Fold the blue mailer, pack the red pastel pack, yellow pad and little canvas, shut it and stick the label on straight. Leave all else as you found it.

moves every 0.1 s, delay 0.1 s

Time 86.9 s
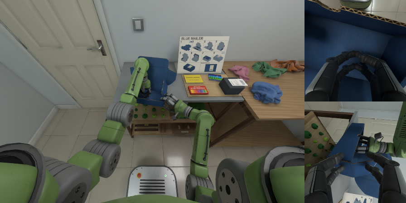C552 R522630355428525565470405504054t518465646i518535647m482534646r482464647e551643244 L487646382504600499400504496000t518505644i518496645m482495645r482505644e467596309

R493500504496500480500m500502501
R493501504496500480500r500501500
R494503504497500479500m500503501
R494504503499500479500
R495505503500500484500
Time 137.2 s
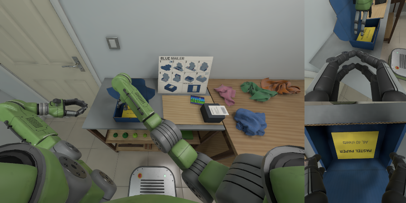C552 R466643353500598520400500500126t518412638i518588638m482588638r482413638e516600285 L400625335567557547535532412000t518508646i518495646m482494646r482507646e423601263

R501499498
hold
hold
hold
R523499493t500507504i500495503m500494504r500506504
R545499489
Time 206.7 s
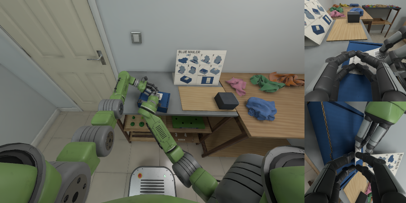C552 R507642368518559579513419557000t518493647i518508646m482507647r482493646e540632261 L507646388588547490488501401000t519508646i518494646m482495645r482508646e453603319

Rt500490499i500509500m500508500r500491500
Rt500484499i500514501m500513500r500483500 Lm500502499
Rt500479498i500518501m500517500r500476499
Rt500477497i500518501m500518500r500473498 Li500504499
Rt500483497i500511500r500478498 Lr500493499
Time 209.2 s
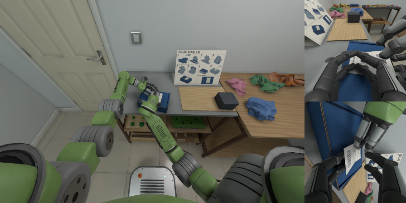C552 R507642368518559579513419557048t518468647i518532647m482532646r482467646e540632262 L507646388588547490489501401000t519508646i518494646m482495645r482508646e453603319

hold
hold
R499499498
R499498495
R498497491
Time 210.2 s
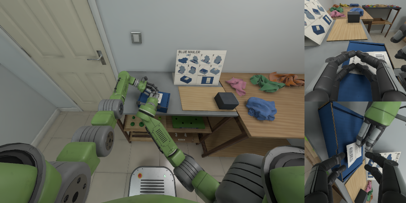C552 R505638360518559579513419557048t518468647i518532647m482532646r482468646e541632258 L507646388588547490489501401000t519508646i518494646m482495645r482508646e453603319

hold
Lm500503499
R501501502499500500500t500503500i500497500m500498500r500502500 L500510497499499501500
R502500507493500503500t500509500i500492500m500492500r500508500 L499493497499495501500t500497499i500504499
R503499512486500505500t500513500i500488500m500488500r500511500 L494474496499491501500
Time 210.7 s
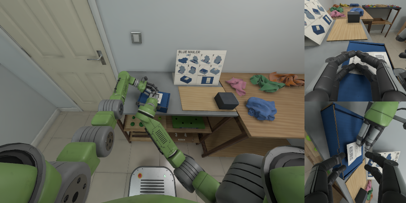C552 R505638359518559579513419557047t518468647i518532647m482532646r482468646e541632258 L507646388588547490489501401000t519508646i518494646m482494645r482507646e453604318

R503497512483499506500t500506499i500489500m500489500r500511500 L478466494501493500500
R503496509482499506500t500505499i500495500m500495500r500504500 L461475490501497499500r500496498e482508488
R504497510482499506500t500502500i500497500m500497500r500504500 L453483489
R504498512483499506500t500504500i500496499m500496499r500504499 L451487490
R504499513483499506500t500501500i500498500m500498500r500501500 L450488491t500498499
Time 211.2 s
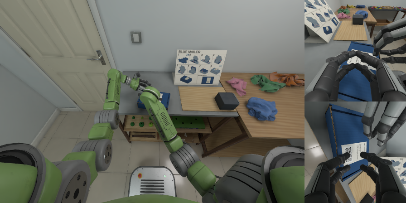C552 R506638364510581558519441579023t518481646i518520647m482520646r482479646e536623270 L493634384588547500499501400000t519507646i518495646m482493646r482506646e447612307

R504499513482499506500t500503499i500496499m500496499r500503499 L454489492
R504501511482499506500t500499501i500501501m500501501r500500501 L472493495m500503499
R503503508483499505500t500499501 L490497497
R503509504482500503500r500500501
R502513502482500501500
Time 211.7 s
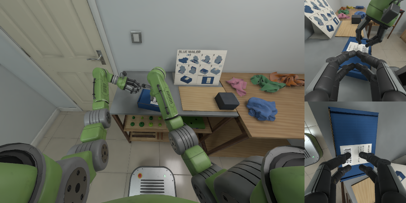C552 R508639370501596529522472593019t518482647i518517647m482517647r482482647e535609286 L476630380588547499499500400000t519508646i518495646m482493646r482506646e439609306

R501515501483500501500
R501514500484500501500
R501512499490500500500
R500510499
R501509498
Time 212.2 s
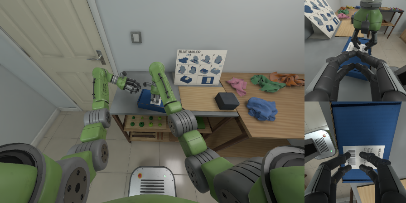C552 R508647370500600500522500598020t518482647i518518647m482518647r482482647e533599298 L475630380588547499499500400000t519508646i518495646m482493646r482506646e438608305

R501508498
R501507498
R501509498 L501500499
R501509498
R501508498
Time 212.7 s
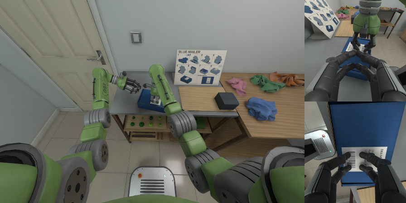C552 R508649371500600501522499597020t518482647i518517646m482517646r482482647e533601298 L475630380588547499498500400000t519508646i518495646m482493646r482506646e438608306

R501502498
R501496500
R504490511
R507486524e499486525 Le500498501
R509493530
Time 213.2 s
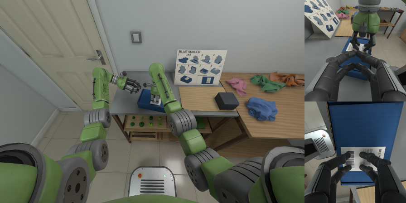C552 R508647372500600500522500598021t518482647i518518647m482518647r482482647e533598300 L475630380588547499498500400000t519508646i518495646m482493646r482506646e438608306

R509503530
R506509519
R503511506
R501510499
R501511496
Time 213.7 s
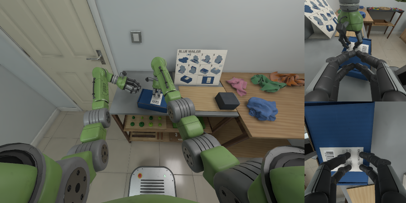C552 R511648384500600500522500597019t518482647i518517646m482517646r482482647e533594310 L475630380588547499498500400000t519508646i518495646m482493646r482506646e438608305

hold
R501510497
R501503497t501499500i500502501r500499500
R500495497499500500500
R500485493506500500500m500501501
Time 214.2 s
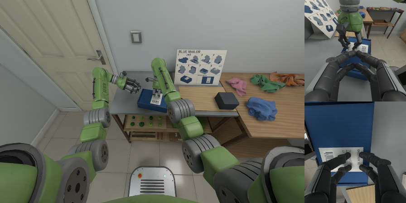C552 R511648385500600501522499597019t518482647i518517646m482518646r482482647e533594311 L475630380588547499498500400000t519508646i518495646m482493646r482506646e438608306

R499476489513500500500 Li500503498r500497498
R499473485516500500500i500499500
R499474486515500500500
R499484491509500500500m500499499
hold
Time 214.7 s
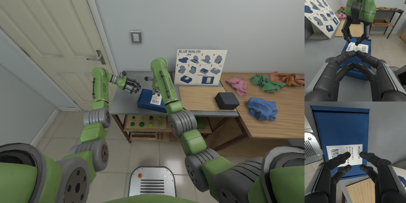C552 R510637381500598522522479595021t519482647i518518647m482519647r482482647e534602298 L475629380588547499498500400000t519508646i518494646m482493646r482507646e438608306

hold
R501500500
hold
hold
R501498497 Lr500496499
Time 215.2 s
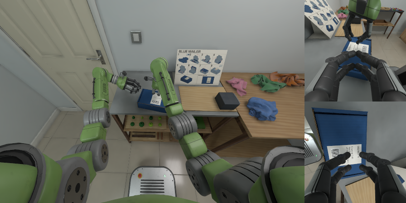C552 R510636380500597524522477595020t519482647i518518647m482518646r482482647e534602296 L475630380588547499498500400000t519508646i518494646m482493646r482507646e438608305

R501498496 L500498497
R501498496
R501498497
Lr500496498
hold
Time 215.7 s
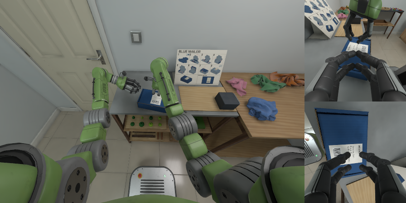C552 R510635379500597524522477595020t519482647i518518647m482518646r482482647e534602296 L475630380588547499498500400000t519508646i518494646m482493646r482506646e438608306

hold
R515496485504500500500t499497500i500503500m500503500r500497500 L494497493t500499499i500503499m500502499r500497499
R529492471507500500500t499492500i500509500m500509500r500491500 L487494489t500509501i500491502m500491501r500509501
R535490464507500500500t500487500i500514500m500514500r500486500e519523463 L485492486t500527502i500472503m500473502r500527502
R535489464507500500500t500484500i500517500m500517500r500483500e518520465 L486492486t500530501i500462501m500464501r500537501
R535491465507500500500t500483500i500517500m500517500r500483500e517518465 L485493488t500526499i500470499
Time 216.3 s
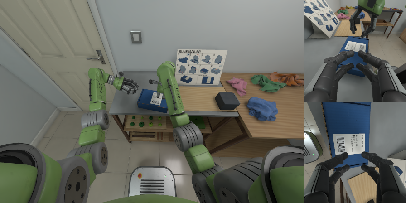C552 R519632370499595532522469593036t518474647i518526647m482526646r482474647e540609284 L471628376588547499499500400017t519519647i518485648m482484647r482515647e437608303

R534492466506500500500m500512500e516515464 L485494489i500484498e493499495
R534492467506500499500e515513464 L485495489e494499494
R534491467507501499500e513512464 L486494489t500501500r500502499e494497495
R534491465507501499500 L491495492m500500499r500500499
R532492467506500499500 Li500501500
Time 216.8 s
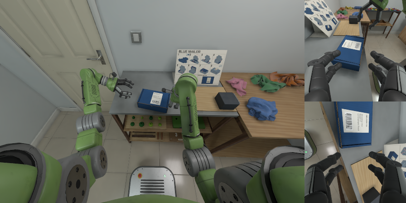C552 R537628353499589545522456587069t518457647i518542647m482542647r482458647e549618264 L462625371588547499499500400072t519544646i518456647m482456647r482544647e433607299

R521495479503500500500
Lt500499500
R502500500
hold
hold
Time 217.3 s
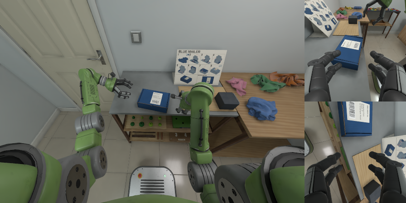C552 R546625345499587550522451585069t518457647i518542647m482542646r482458647e551621255 L461624370588547499498500400071t519544646i518456647m482457646r482543646e433607300

hold
R500500498
hold
hold
R501500500
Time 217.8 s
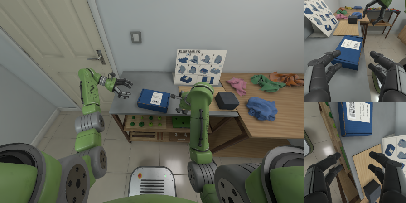C552 R546625345500587550522452585069t518457647i518542647m482542646r482458647e551621255 L461624370588547499498500400071t519543646i518456647m482457646r482543646e433607300

hold
hold
hold
hold
hold
